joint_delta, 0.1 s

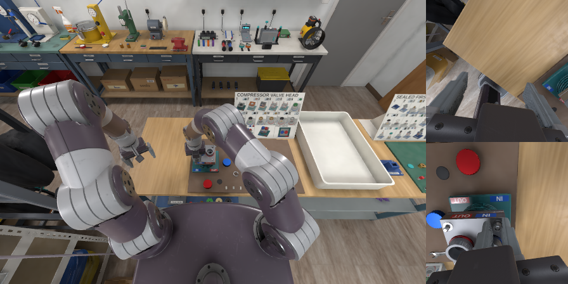R joints -38 44 24 78 0 35 -150, 418 87 131, -1 0 -100, -13 99 0, 18. L joints 25 15 28 110 0 27 4, 364 332 216, 1 0 -100, 49 -87 0, 94. Torso joints 854. Base. Head 0 55. Camera 15 2 859, 57 0 -82, 0 -100 0

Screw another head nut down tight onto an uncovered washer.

R500501499499500501500490 B500500500 E500500
